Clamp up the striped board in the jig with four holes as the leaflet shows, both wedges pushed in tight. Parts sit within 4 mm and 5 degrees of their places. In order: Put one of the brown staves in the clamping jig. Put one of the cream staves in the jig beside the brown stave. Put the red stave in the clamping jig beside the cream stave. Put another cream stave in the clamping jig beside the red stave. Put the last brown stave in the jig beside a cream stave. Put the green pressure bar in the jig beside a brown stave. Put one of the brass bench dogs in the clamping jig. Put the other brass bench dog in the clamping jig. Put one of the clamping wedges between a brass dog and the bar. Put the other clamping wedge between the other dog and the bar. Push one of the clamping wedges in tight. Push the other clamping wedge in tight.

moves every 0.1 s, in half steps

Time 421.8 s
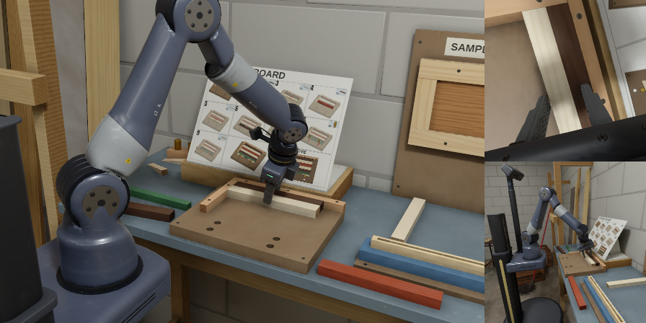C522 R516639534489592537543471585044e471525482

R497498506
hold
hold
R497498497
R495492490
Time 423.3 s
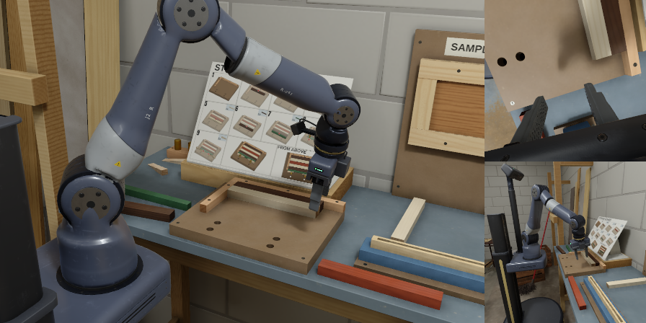C522 R541624494494598519543485589052e473522468

R571488394483502495500
R572486393483502495500
R572486395483502495500
R569486398484502497500
R559488410487500496500
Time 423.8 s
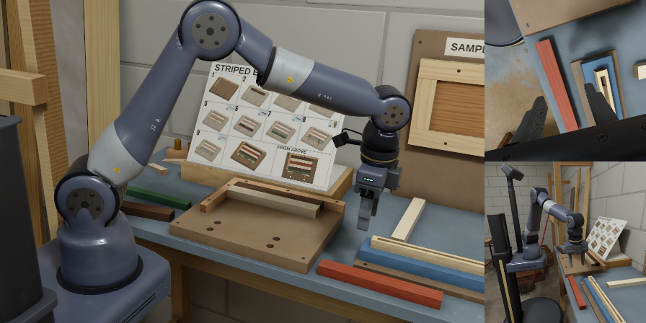C522 R561620466498600505545497589052e483528460

R546490431488500495500
R526494462
R508496488
hold
hold
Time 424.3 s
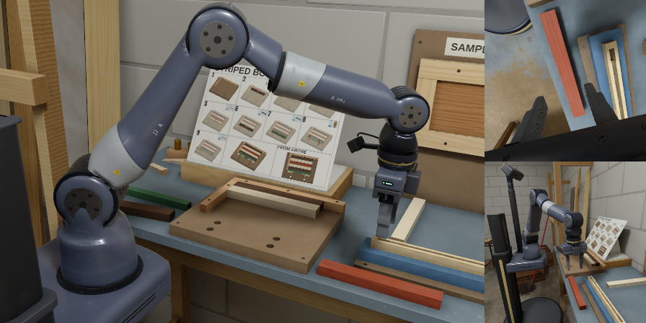C522 R566619458500600501545500589052e486531457

hold
hold
hold
R499500501
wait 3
R499544501499500501494
R499588501
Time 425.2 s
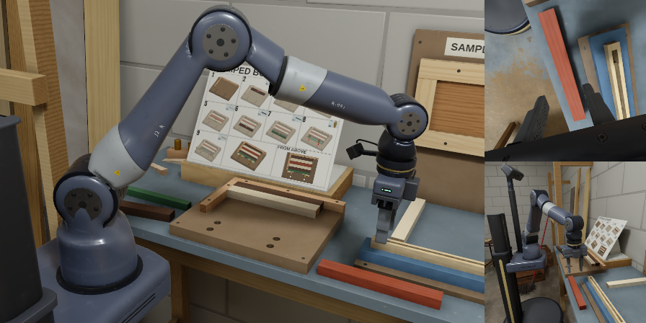C522 R565626459499600500545500589046e487532457

R499606501
R499596501
R499584501
R500568500
R499542499
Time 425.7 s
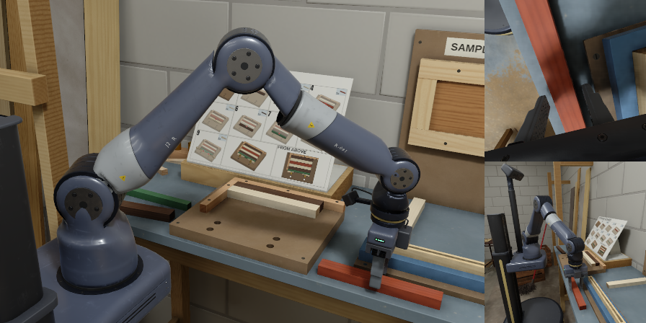C522 R566648459499600500545501589046e497541458

R499518499
hold
R499500501
R499498501500500500460
R499498501500500500460
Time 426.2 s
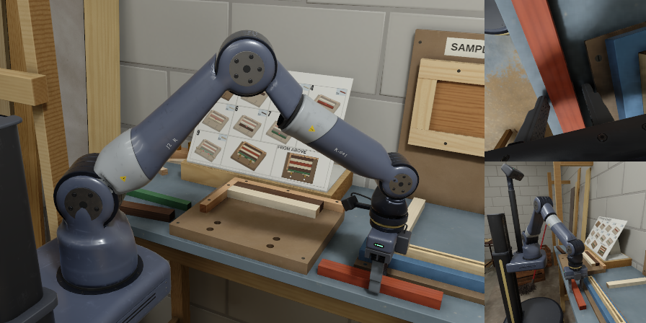C522 R566650459499600500545500589046e498542458

R499498499500500500460
R499498499500500500463
hold
hold
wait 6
R497474500
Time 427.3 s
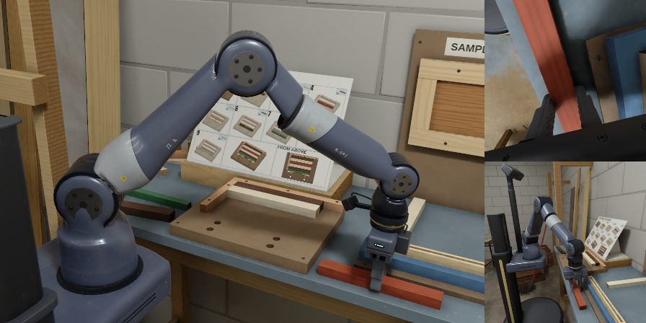C522 R566650459499600500545501589029e498542458

R496448502
R484430518
R468426539
R445444564
R428466586
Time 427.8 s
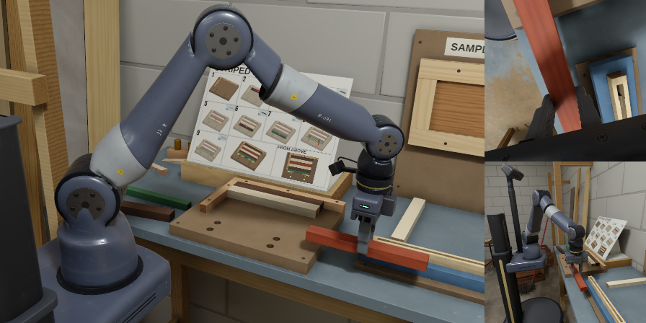C522 R557634469499600500545501589029e487532461

R420482595500500500500
R422488594
R419494594
R419498594
R417500595
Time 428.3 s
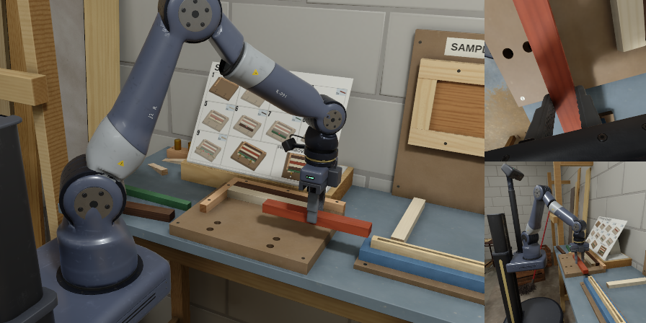C522 R535632495500600500545501589029e473523471

R419498594
R419498594
R421500591
R432500579
R448498558
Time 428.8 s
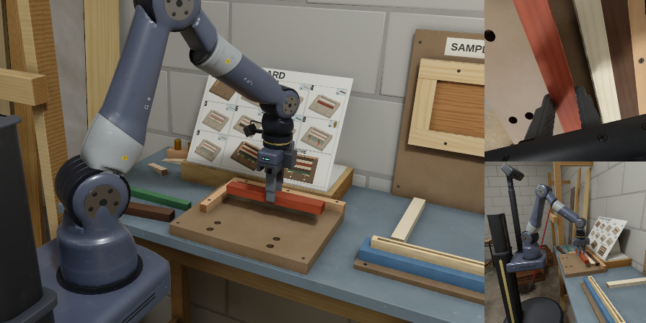C522 R515632518500600500545500589029e462520480

R469498534
hold
hold
hold
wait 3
R501500499
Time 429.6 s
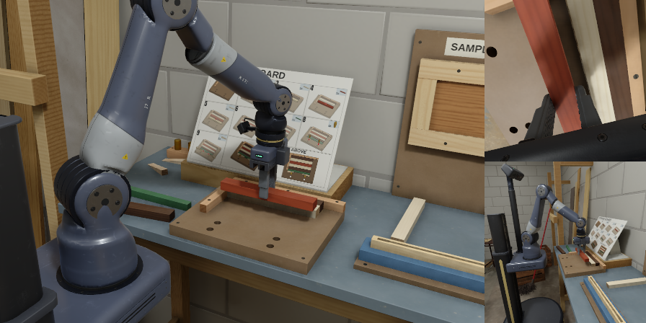C522 R512632521499600500545500589029e461520481

hold
hold
hold
R499526499
R497550500
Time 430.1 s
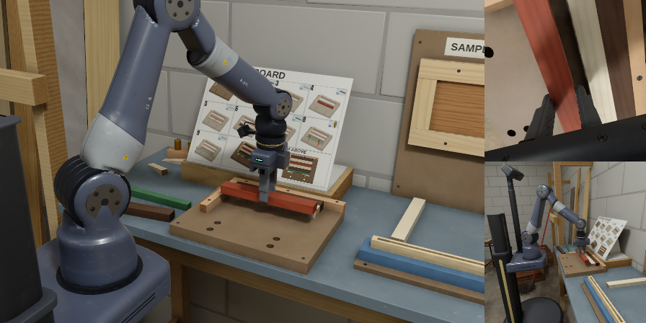C522 R513635521499600500545500589029e462520482

R492548503
R486530506501500499500
R489516503
R494506500500500500514
hold
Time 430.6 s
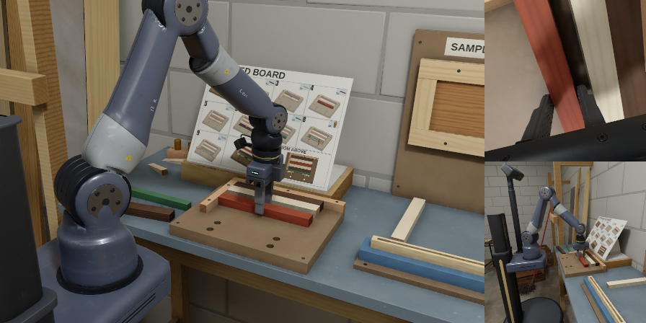C522 R510643522499600500545500589039e465523485

hold
hold
R500498500501500499500
R500496500511500494500
R499492499519500490500
